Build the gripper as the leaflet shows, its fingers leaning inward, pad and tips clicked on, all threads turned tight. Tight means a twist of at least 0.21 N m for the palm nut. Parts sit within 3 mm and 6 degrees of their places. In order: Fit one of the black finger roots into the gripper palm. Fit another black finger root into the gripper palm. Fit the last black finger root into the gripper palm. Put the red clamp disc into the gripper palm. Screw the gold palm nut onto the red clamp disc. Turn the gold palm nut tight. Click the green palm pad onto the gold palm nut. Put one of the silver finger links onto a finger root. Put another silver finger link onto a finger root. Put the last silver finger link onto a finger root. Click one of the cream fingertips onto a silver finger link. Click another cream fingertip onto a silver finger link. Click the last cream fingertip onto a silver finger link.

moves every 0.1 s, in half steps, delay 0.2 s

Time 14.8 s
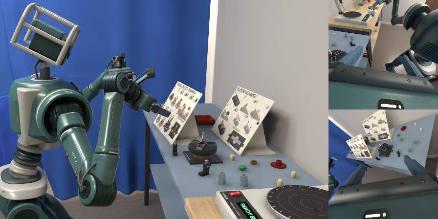C513 R493561532555543571562535430110e454607463 L452565633519539410402512485110e389596693

hold
R500494500 L500494500
R500480500e500480500 L500480500e500480500
R500464500e500464500 L500462500e500462500
R500452500e500454500 L500452500e500454500
R500454500e500454500 L500456500e500456500
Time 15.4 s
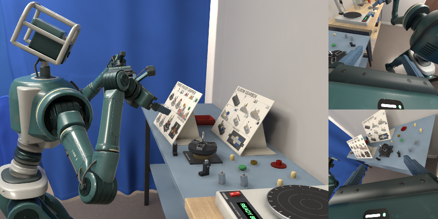C513 R493558532555543571562535430110e454605463 L452562633519539410402512485110e390595693

R500462500e498464502 L500464500e496460499
R500480500e497482504 L500480500
Re498494502
hold
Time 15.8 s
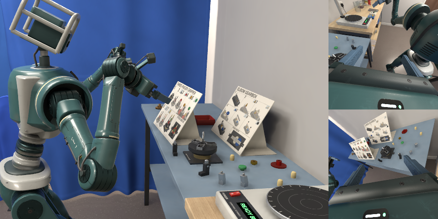C513 R493550532555543571562535430110e454595463 L452553633519540410402512485110e390585693

hold
hold
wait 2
B501502498
B501505497
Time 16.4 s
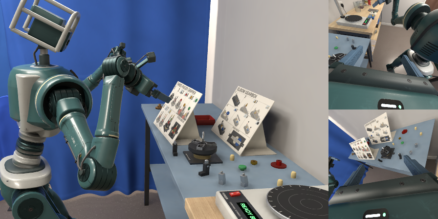C513 R493550532555543571562535430110e454595463 L452553633519540410402512485110e389584693

B502507495
B503509494
B504511492
B504513490
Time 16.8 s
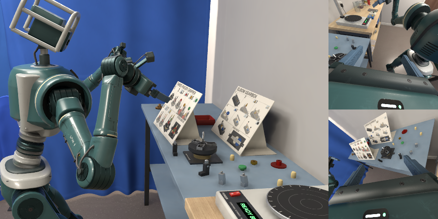C513 R492549533556543571562535430110e453595464 L452553634518539410402512486110e390584694

B505515489
B506518487
B506520486
B507521484
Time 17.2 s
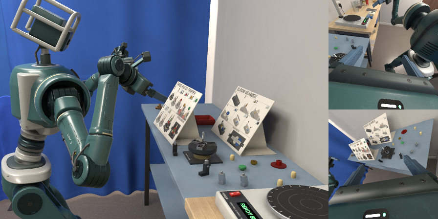C513 R490550535558543569560535428110e449595467 L453553638515540409401512489110e392584699

B507522483
B508524482
B509527481
B510529480
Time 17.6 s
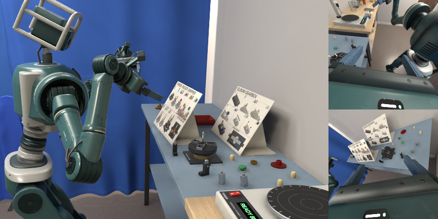C513 R487550540561543566556535425110e443595473 L455553644511540409401512493110e397584708

B510530478
B510531477
B511532476
B511534475
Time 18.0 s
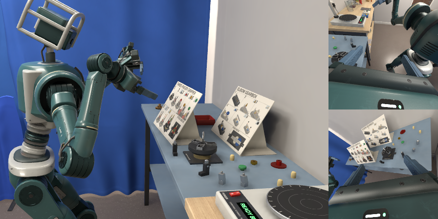C513 R483550546565543563552535422110e436595482 L458553652505540408401512499110e403584719

B512535474
B512537473
B513538473
B513538472
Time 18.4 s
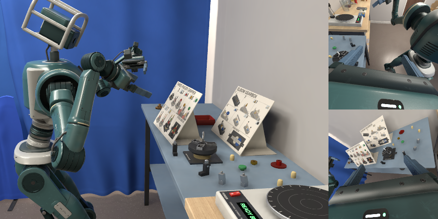C513 R479549553570543558546535418110e427595493 L461553661499540408401512507110e412584731

B513539472
B513540471
B514541470
B514541469
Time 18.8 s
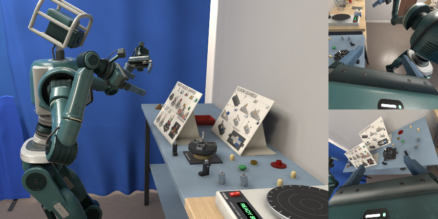C513 R475550562574543552539535415110e418595506 L466553671491540409402512515110e422584745

B514541469
B514542469
B515542470
B515542469
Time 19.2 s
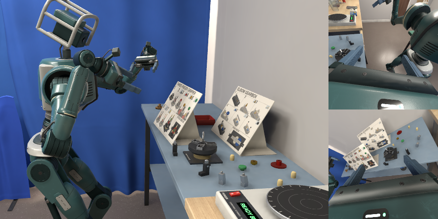C513 R471550572578543545531535412110e410595521 L472553681483540410404512523110e435584758

B514542469
B514542469
B514542470
B514541470
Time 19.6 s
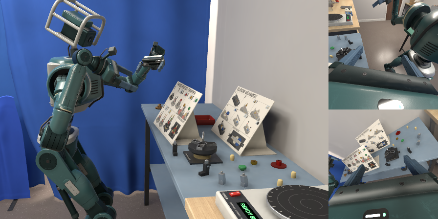C513 R468550582582543538523535409110e403595537 L479553690475540412406512532110e449584771

B514541470
B514540470
B513540471
B513538472
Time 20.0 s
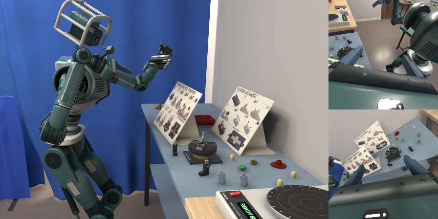C513 R467550592585543530515535408110e397595553 L487553699467540414409512540110e464584782

B513538473
B513537473
B512536474
B511534475
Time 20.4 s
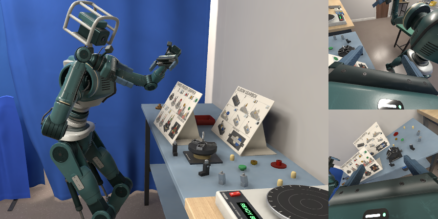C513 R466550602587543523507535407110e394595568 L495553707460540417413512547110e479584791

B511533476
B510532476
B510530478
B509528479
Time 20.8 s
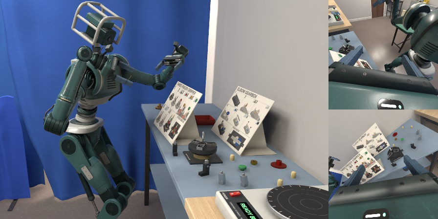C513 R466550610589543517501535406110e391595583 L502553713454540420416512554110e493584798

B509527480
B509525481
B508524483
B507522484
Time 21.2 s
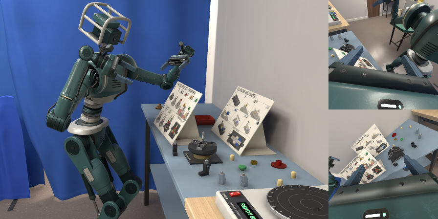C513 R466550617590543511495535407110e390595594 L509553717450540423420512559110e505584803

B506520486
B506517487
B505516489
B504514490
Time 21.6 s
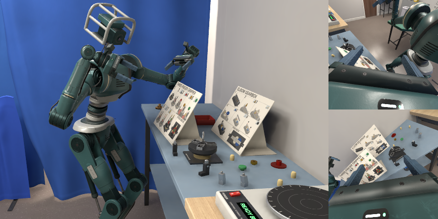C513 R467549622590543507491535407110e390595603 L514553721446539425423512562110e515584807

B504512491
B503509493
B502507495
B501505496
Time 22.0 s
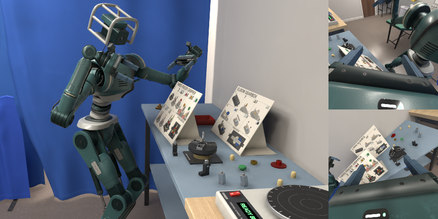C513 R467549626590543505488535407110e390595609 L517553723444539427424512564110e521584809

B501503497
hold
hold
hold
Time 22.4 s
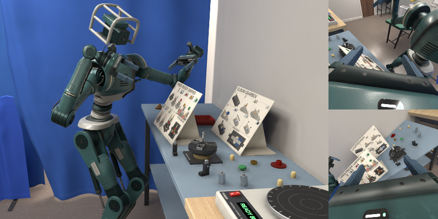C513 R467549627590543504487535407110e390595612 L518553723443539428425512565110e523584809

hold
hold
L522518515506486497460
L545534529509474495460
L558544540513466494460
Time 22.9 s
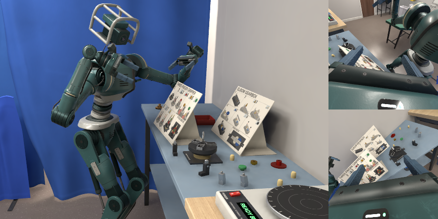C513 R467550626590543504487535407110e390595612 L519553723444540427425512565109e523584809

L560544540514466495460
L560544540514464495460
L562544541514464495467
L562542544516464497500
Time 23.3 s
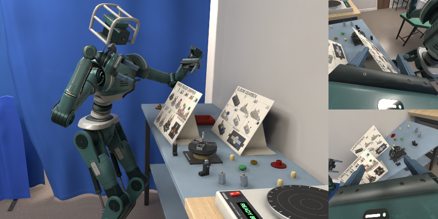C513 R467550627590543504487535407110e390595612 L531562731464549420412510546074e518584821

L562540544516464499500
L562540544516464499500
L563538546516464499500
L563538546516464499500
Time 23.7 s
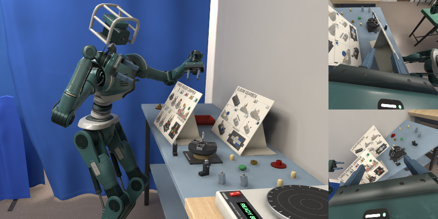C513 R467550627590543504487535407110e390595612 L543571740486558420403508522045e512582831

L563538548515464502500
L563538548515464502500
L561536550515464502500
L561536550515462505500
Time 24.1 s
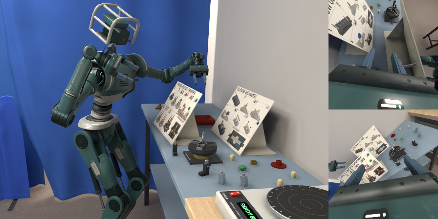C513 R467550627590543504487535407110e390595612 L557579750506566425400506497045e507579837

L560536548514462506500
L560538548514464506500
L560538548514464506500
L557542548512464508500
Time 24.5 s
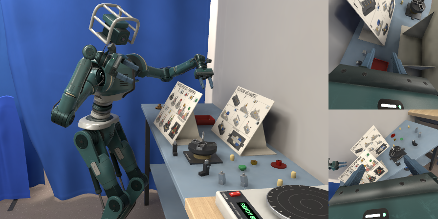C513 R467550627590543504487535407110e390595612 L569587760522574437404504472045e505577839

L554546545512464508500
L550550544514462509500
L549552542512462511500
L545558538509464510500
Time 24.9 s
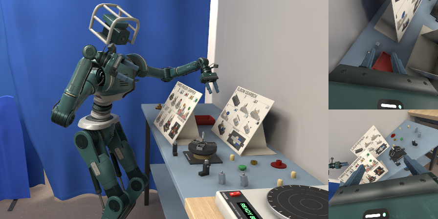C513 R467550627590543504487535407110e390595612 L581596770532581451415502448045e506578839

L540564532509464510500
L533570527511462512500
L524572521508464512500
L515568513507470510500
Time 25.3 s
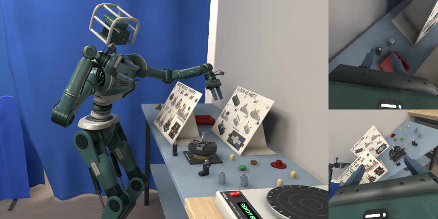C513 R467550627590543504487535407110e390595612 L590608777536587466431500427045e509580835

L508556506505478506500
L504532502503488503500
L501510501501496501500
L500500500
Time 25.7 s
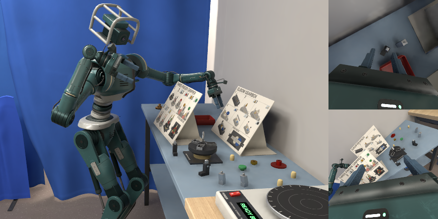C513 R467550627590543504487535407110e390595612 L593621780536590477447500415045e510584832

hold
hold
hold
hold
hold
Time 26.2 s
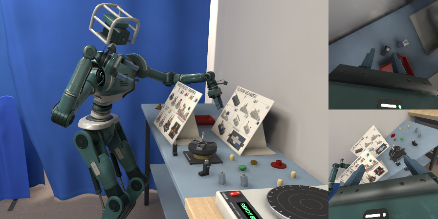C513 R467550627590543504487535407110e390595612 L593621780536591478447500415045e511584831

hold
L502518493500514500503
L504536483500528500500
L504548478500534500500
L504546478499532499500
L505546482500520500500
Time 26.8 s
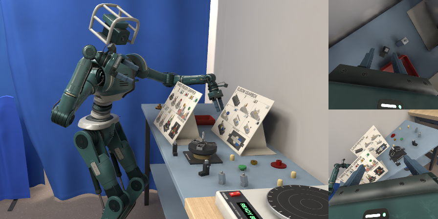C513 R467550627590543504487535407110e390595612 L594626777533591473437500422048e511585830

L508544488500508500486
L506534492
L504522496
L503510497
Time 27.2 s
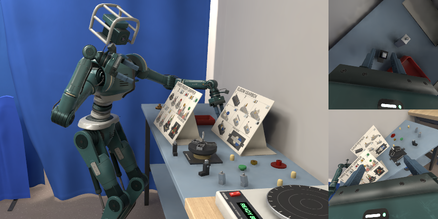C513 R467550627590543504487535407110e390595612 L595636774529591469428500431039e512589826

hold
L500500500
L501500501500500500465
hold
L500500500
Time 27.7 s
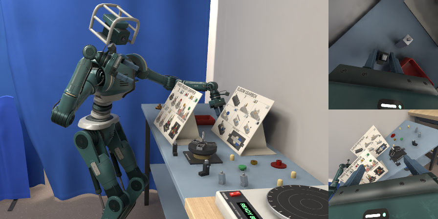C513 R467550627590543504487535407110e390595612 L595638773529591469428500431034e513590825

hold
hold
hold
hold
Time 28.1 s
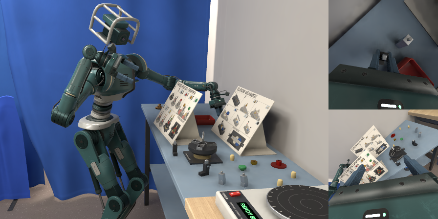C513 R467550627590543504487535407110e390595612 L595638774529591469428500431019e513590825

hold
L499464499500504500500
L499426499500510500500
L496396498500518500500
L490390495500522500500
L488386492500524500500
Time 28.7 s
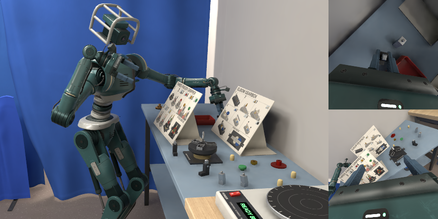C513 R467550627590543504487535407110e390595612 L595628773528591468425500434019e513587826

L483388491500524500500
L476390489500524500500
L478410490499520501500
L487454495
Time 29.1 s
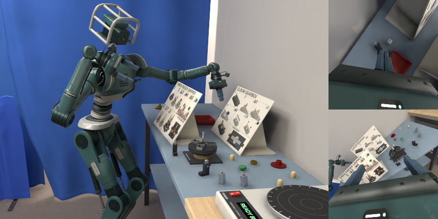C513 R467550627590543504487535407110e390595612 L592604772522591464414500448000e516579826

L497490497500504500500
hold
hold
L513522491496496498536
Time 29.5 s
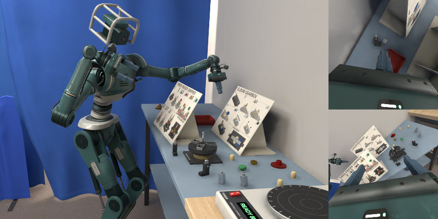C513 R467550627590543504487535407110e390595612 L590596771520590462411500455000e518575825

L529546484494490497500
L544566477493486495500
L550572471489484494500
L550576471489482494500
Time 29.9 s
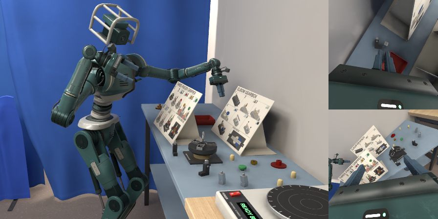C513 R467550627590543504487535407110e390595612 L594602769522589461413500451013e518577824

L547578474490482492500
L536580481492484491500
L525578488490486492500
L513564496492488494500
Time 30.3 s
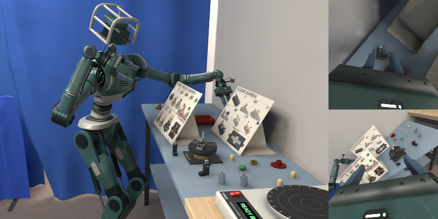C513 R467550627590543504487535407110e390595612 L604618763531585458420500441036e519584818

L506546497496492496500
L501524499
hold
hold
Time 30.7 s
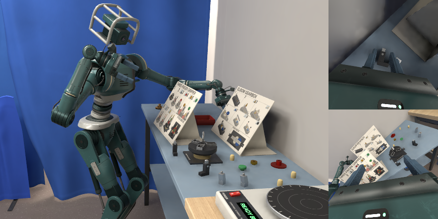C513 R467550627590543504487535407110e390595612 L606630762537582456424500435036e517590817

hold
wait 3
L501518499500510500497
L503538497500518500500
L503546497500514500500
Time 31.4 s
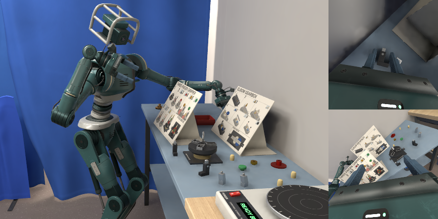C513 R467550627590543504487535407110e390595612 L606630762537582456424500435036e517590817

L501542499
L499532501
L499520501
L500510500
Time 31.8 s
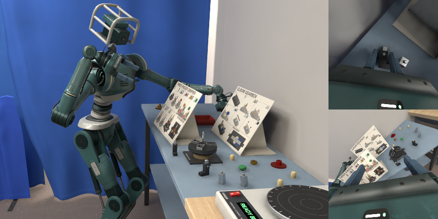C513 R467550627590543504487535407110e390595612 L606639761533582453419500442033e518592814

hold
hold
L500498500500500500467
hold
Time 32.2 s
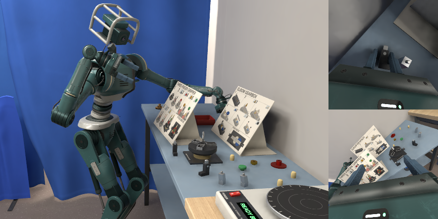C513 R467550627590543504487535407110e390595612 L606641761533582454419500442033e518593813

hold
hold
hold
hold
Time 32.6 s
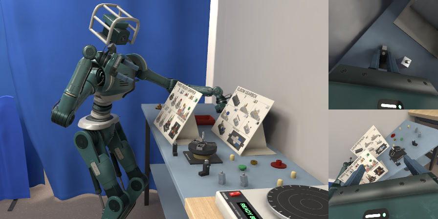C513 R467550627590543504487535407110e390595612 L606641761533582453419500442019e518593813

L500464500
L500426500
L500396500
L497388500500498500500
L493384501497496500500
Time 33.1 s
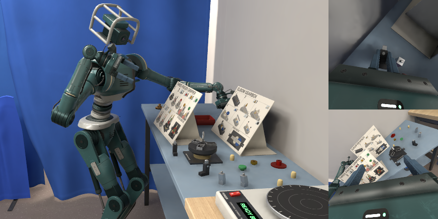C513 R467550627590543504487535407110e390595612 L606631761534582454419500442019e518591815

L487384504497496500500
L477386507497496500500
L469390507499494499500
L454396509499494499500
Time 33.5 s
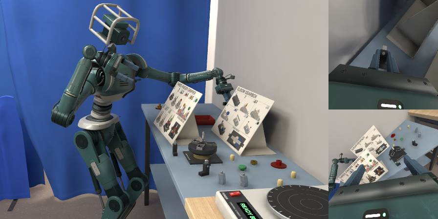C513 R467550627590543504487535407110e390595612 L604607762535581454420500440019e520583819

L443402511499496499500
L431410516497496500500e481482536
L421420517497494500500e474482543
L414428518497494500500
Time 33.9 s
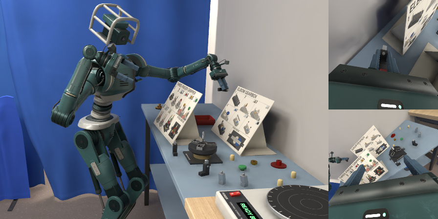C513 R467550627590543504487535407110e390595612 L594586764538580455423501436019e518576826

L410432520497496500500
L410434520499496501500
L417436519500496500500
L434444514500496500500
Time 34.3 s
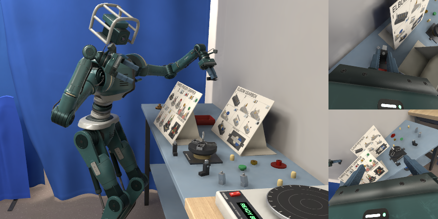C513 R467550627590543504487535407110e390595612 L576570768541579455426500433019e511571835

L454458509
L477476505499500501500
hold
L500500500
